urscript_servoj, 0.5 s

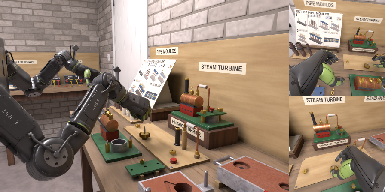R joints 36 17 -34 108 10 -83 83, 570 -68 965, 31 52 -80, 86 -51 0, 18, tips 15 23 125, 15 67 126, 6 44 74, -10 40 66, -21 39 60. L joints 30 54 -17 134 49 -79 84, 457 189 1057, 23 -60 -77, -93 -36 0, 62, tips 15 -8 124, 21 -85 125, 4 -86 126, -13 -86 122, -28 -88 109. Torso joints 439. Camera 252 -819 1196, 40 90 -18, 91 -41 -1
servoj([0.6217, 0.2932, -0.5927, 1.8806, 0.1788, -1.4400, 1.4498]) # right
rq_move(207) # right
set_thumb([0.015, 0.023, 0.125]) # right
set_index([0.015, 0.067, 0.126]) # right
set_middle([0.006, 0.044, 0.074]) # right
set_ring([-0.010, 0.040, 0.066]) # right
set_little([-0.021, 0.039, 0.060]) # right
servoj([0.5279, 0.9349, -0.3034, 2.3406, 0.8618, -1.3752, 1.4715]) # left
rq_move(90) # left
set_thumb([0.015, -0.008, 0.124]) # left
set_index([0.021, -0.085, 0.125]) # left
set_middle([0.004, -0.086, 0.126]) # left
set_ring([-0.013, -0.086, 0.122]) # left
set_little([-0.028, -0.088, 0.109]) # left
set_torso([0.439])

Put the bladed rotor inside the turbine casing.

servoj([0.6093, 0.2749, -0.6058, 1.7755, 0.1696, -1.3145, 1.4232]) # right
rq_move(238) # right
set_thumb([0.016, 0.033, 0.123]) # right
set_index([0.016, 0.058, 0.124]) # right
set_middle([0.006, 0.044, 0.073]) # right
set_ring([-0.010, 0.040, 0.065]) # right
set_little([-0.021, 0.039, 0.058]) # right
servoj([0.5278, 0.9356, -0.3026, 2.3407, 0.8626, -1.3747, 1.4714]) # left
set_little([-0.027, -0.087, 0.109]) # left
